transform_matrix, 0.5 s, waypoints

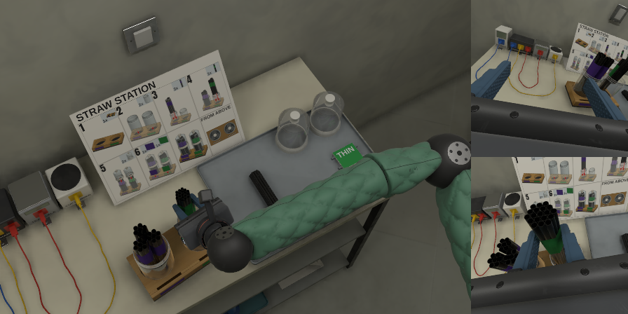R 850 47 290, 84 -1 -54, -1 -100 0, 33. L 656 419 244, 97 -19 -12, -18 -98 8, 110. Base. Camera 379 234 1407, 39 -27 -88, -59 -81 -2
right matrix: 0.541 -0.014 0.841 0.850 -0.005 -1.000 -0.014 0.047 0.841 0.003 -0.541 0.290; gripper: 0.033
left matrix: 0.137 -0.185 0.973 0.656 0.059 -0.979 -0.194 0.419 0.989 0.084 -0.123 0.244; gripper: 0.110
base: 0.000 0.000 0.000

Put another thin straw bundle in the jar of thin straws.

right matrix: 0.541 -0.013 0.841 0.849 -0.004 -1.000 -0.013 0.047 0.841 0.003 -0.541 0.193; gripper: 0.020
left matrix: 0.136 -0.185 0.973 0.656 0.058 -0.979 -0.194 0.419 0.989 0.083 -0.122 0.244
